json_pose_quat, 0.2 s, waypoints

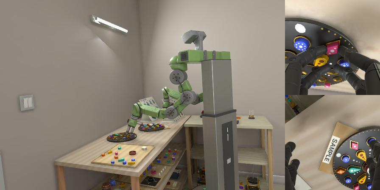R 495 -56 118, 0 0 -100, 0 100 0, 126, tips 18 -74 147, 18 74 147, -18 74 147, -18 -74 147. L 476 431 36, 25 28 -93, -75 66 0, 17, tips 18 16 147, 18 -17 147, -18 -10 144, -18 9 144. Base. Camera -940 1307 497, 80 -60 -7, -60 -80 -7
{"right": {"position": [0.495, -0.056, 0.118], "rotation": [0.001, 0.000, -1.000, 0.000], "gripper": 0.126, "thumb": [0.018, -0.074, 0.147], "index": [0.018, 0.074, 0.147], "middle": [-0.018, 0.074, 0.147], "ring": [-0.018, -0.074, 0.147]}, "left": {"position": [0.476, 0.431, 0.036], "rotation": [0.175, -0.402, 0.895, 0.079], "gripper": 0.017, "thumb": [0.018, 0.016, 0.147], "index": [0.018, -0.017, 0.147], "middle": [-0.018, -0.010, 0.144], "ring": [-0.018, 0.009, 0.144]}, "base": [0.000, 0.000, 0.000]}

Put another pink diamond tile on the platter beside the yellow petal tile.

{"right": {"rotation": [0.000, 0.000, -1.000, 0.000]}, "left": {"position": [0.476, 0.431, 0.038], "gripper": 0.023, "thumb": [0.018, 0.020, 0.147], "index": [0.018, -0.021, 0.147], "middle": [-0.018, -0.016, 0.145], "ring": [-0.018, 0.015, 0.145]}, "base": [0.001, 0.000, -0.001]}
